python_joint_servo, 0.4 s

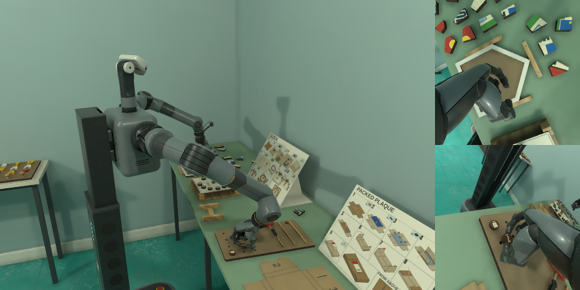R joints 18 95 -54 97 131 -67 -122, 329 -462 31, 1 -1 -100, -34 94 -1, 10, tips 17 28 107, 26 64 108, 6 44 69, -13 41 61. L joints 72 77 -94 90 102 -53 111, 601 355 108, 8 -70 -71, -8 -71 70, 14, tips 17 -25 107, 26 -68 109, 6 -44 74, -13 -40 67. Torso joints 706. Base. Camera -291 -1381 830, 46 83 -32, 87 -49 -2
right.servo_j([0.314, 1.658, -0.936, 1.687, 2.285, -1.175, -2.136])
right.gripper.move(0.010)
right.move_thumb(0.017, 0.028, 0.107)
right.move_index(0.026, 0.064, 0.108)
right.move_middle(0.006, 0.044, 0.069)
right.move_ring(-0.013, 0.041, 0.061)
left.servo_j([1.248, 1.347, -1.639, 1.565, 1.788, -0.923, 1.941])
left.gripper.move(0.014)
left.move_thumb(0.017, -0.025, 0.107)
left.move_index(0.026, -0.068, 0.109)
left.move_middle(0.006, -0.044, 0.074)
left.move_ring(-0.013, -0.040, 0.067)
torso.move(0.706)
base.move(0.000, 0.000, 0.000)

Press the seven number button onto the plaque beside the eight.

right.servo_j([0.355, 1.764, -0.868, 1.921, 2.307, -1.149, -1.953])
right.gripper.move(0.000)
right.move_thumb(0.018, 0.033, 0.106)
right.move_index(0.026, 0.059, 0.106)
right.move_middle(0.006, 0.044, 0.066)
right.move_ring(-0.013, 0.041, 0.058)
left.servo_j([1.249, 1.344, -1.639, 1.562, 1.788, -0.924, 1.941])
left.move_index(0.026, -0.067, 0.109)
